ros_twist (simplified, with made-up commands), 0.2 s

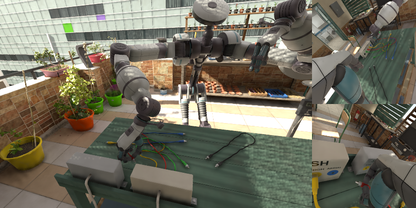R 769 -567 51, 1 0 -100, 44 -90 0, 0, tips 23 46 132, 27 70 135, 9 55 79. L 588 73 392, -1 1 -100, -58 82 1, 119, tips 22 14 152, 30 -130 154, 6 -130 154. Base. Camera 1233 -474 568, -88 6 -47, 9 100 -4

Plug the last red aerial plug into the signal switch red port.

right_twist: {linear: {x: -0.094, y: -0.078, z: 0.194}, angular: {x: -0.02, y: -0.01, z: -0.91}}
right_gripper: {position: 0.000}
right_thumb: {thumb_x: 0.000, thumb_y: 0.000, thumb_z: 0.000}
right_index: {index_x: 0.000, index_y: 0.000, index_z: 0.000}
right_middle: {middle_x: 0.000, middle_y: 0.005, middle_z: -0.004}
left_twist: {linear: {x: 0.000, y: 0.000, z: 0.000}, angular: {x: 0.00, y: 0.00, z: 0.00}}
left_gripper: {position: 0.119}
left_thumb: {thumb_x: 0.000, thumb_y: 0.000, thumb_z: 0.000}
left_index: {index_x: 0.000, index_y: 0.000, index_z: 0.000}
left_middle: {middle_x: 0.000, middle_y: 0.000, middle_z: 0.000}
cmd_vel: {linear: {x: 0.000, y: 0.000}, angular: {z: 0.00}}
